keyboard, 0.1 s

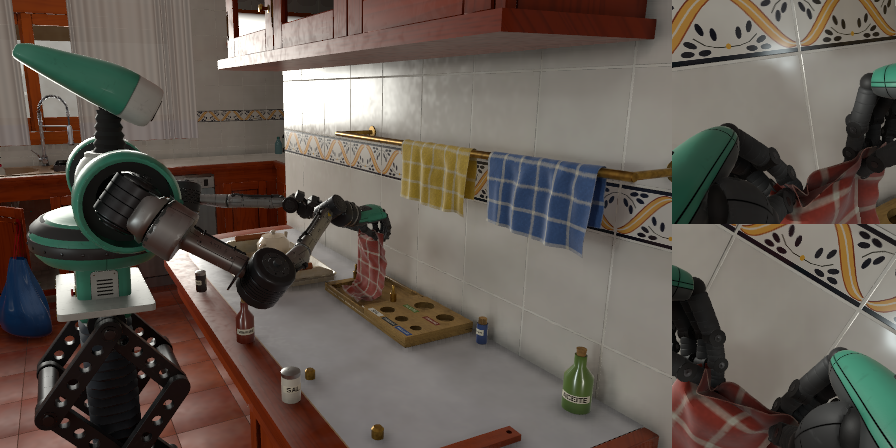R 108 392 1496, 32 84 44, 68 -53 51, 0, tips 14 44 124, 22 53 126, 4 50 125, -13 47 122, -28 49 109. L 69 401 1572, 60 69 -41, -80 53 -27, 0, tips 17 -53 119, 24 -59 127, 3 -52 125, -13 -49 122, -28 -51 109. Base. Camera 591, 0 23 97, 100 1 0

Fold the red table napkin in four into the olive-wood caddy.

R> d2 f2 w1 L> d2 f2 w1
